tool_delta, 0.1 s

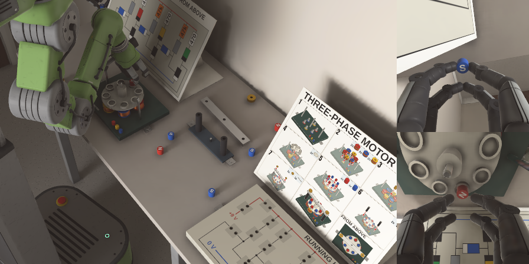R -198 1137 1236, 22 95 20, -66 0 75, 24, tips 19 -20 147, 18 20 147, -18 19 146, -18 -20 146. L -366 1153 1651, 1 100 1, -91 1 -42, 14, tips 18 14 147, 18 -16 147, -18 -5 143, -18 7 143. Base. Camera 2005, 0 75 66, 100 0 0

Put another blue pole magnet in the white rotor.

R481491471500500500499i500500500m500500500r500500500 L504501452499501499486t500489496i500516494m500505498r500494498 B500500500
